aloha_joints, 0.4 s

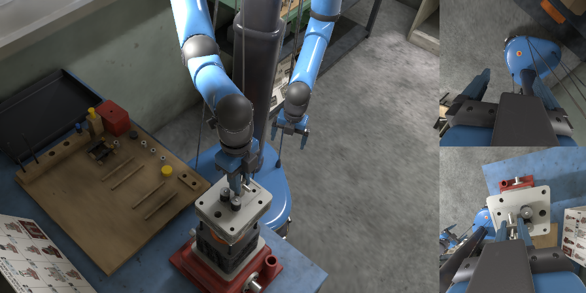R joints -35 57 57 5 -108 -30, 605 177 1165, 4 13 -99, 92 -38 -1, 22. L joints 1 -44 122 0 -78 -1, 162 217 844, 0 0 -100, 0 -100 0, 94. Torso joints 790. Base. Camera 1185 330 2040, -59 -21 -78, -36 93 2
[0.016, -0.765, 2.137, 0.002, -1.370, -0.018, 1.00, -0.615, 0.998, 1.003, 0.083, -1.892, -0.532, 0.23, 0.790, 0.000, 0.000, 0.000]

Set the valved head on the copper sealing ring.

[0.007, -0.770, 2.138, 0.001, -1.364, -0.009, 1.00, -0.616, 0.986, 1.030, 0.077, -1.897, -0.530, 0.00, 0.790, 0.000, 0.000, 0.000]
